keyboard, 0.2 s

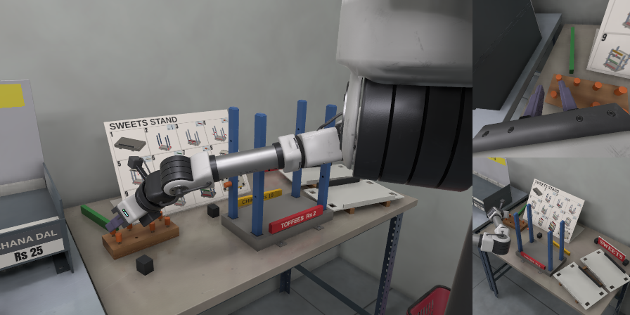R -268 374 670, -70 64 32, 41 0 91, 30. Base. Camera 457, 0 31 95, 100 -1 0

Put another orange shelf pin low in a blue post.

> f16
